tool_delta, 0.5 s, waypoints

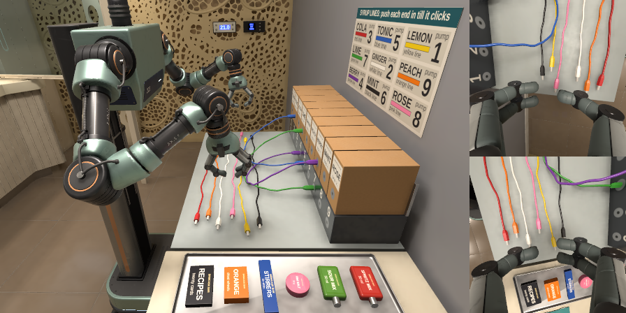R -21 424 673, 18 97 15, 98 -16 -10, 24, tips 0 -22 129, 12 20 131, -12 20 131. L 24 425 1296, 17 97 -16, -98 18 4, 25, tips 0 22 129, 12 -20 130, -12 -20 131. Base. Camera 592, -1 47 88, 100 3 0

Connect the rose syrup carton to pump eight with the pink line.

R497501501500500500501t500500500i500500500m500500500 L502500500500500500501t500500500i500500500m500500500 B499537500
